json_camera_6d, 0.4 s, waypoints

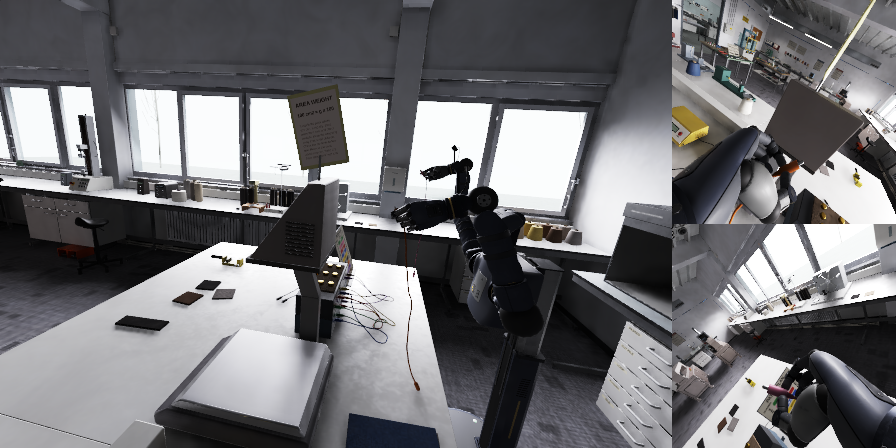R 467 -264 1520, -91 37 -18, -25 -16 96, 2, tips 18 34 106, 19 57 108, 7 44 64, -10 43 57, -22 41 52. L 177 -20 811, -52 23 82, 83 -9 55, 2, tips 18 -34 107, 19 -56 108, 7 -45 63, -10 -43 56, -22 -42 51. Base. Camera 761, 7 -97 -25
{"right": {"position": [0.467, -0.264, 1.520], "rotation": [-0.328, -0.914, -0.239, -0.250, -0.160, 0.955], "gripper": 0.002, "thumb": [0.018, 0.034, 0.106], "index": [0.019, 0.057, 0.108], "middle": [0.007, 0.044, 0.064], "ring": [-0.010, 0.043, 0.057], "little": [-0.022, 0.041, 0.052]}, "left": {"position": [0.177, -0.020, 0.811], "rotation": [-0.197, -0.970, 0.144, 0.832, -0.088, 0.548], "gripper": 0.002, "thumb": [0.018, -0.034, 0.107], "index": [0.019, -0.056, 0.108], "middle": [0.007, -0.045, 0.063], "ring": [-0.010, -0.043, 0.056], "little": [-0.022, -0.042, 0.051]}, "base": [0.000, 0.000, 0.000]}

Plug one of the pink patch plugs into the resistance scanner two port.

{"right": {"position": [0.468, -0.264, 1.521], "rotation": [-0.328, -0.914, -0.239, -0.249, -0.160, 0.955], "gripper": 0.000, "thumb": [0.019, 0.038, 0.105], "index": [0.019, 0.052, 0.106], "middle": [0.007, 0.044, 0.064], "ring": [-0.010, 0.043, 0.056], "little": [-0.022, 0.041, 0.052]}, "left": {"position": [0.172, -0.011, 0.812], "rotation": [-0.195, -0.970, 0.148, 0.834, -0.084, 0.546], "gripper": 0.000, "thumb": [0.019, -0.038, 0.105], "index": [0.019, -0.051, 0.105], "middle": [0.007, -0.045, 0.063], "ring": [-0.010, -0.043, 0.056], "little": [-0.021, -0.042, 0.052]}, "base": [0.000, 0.000, 0.000]}
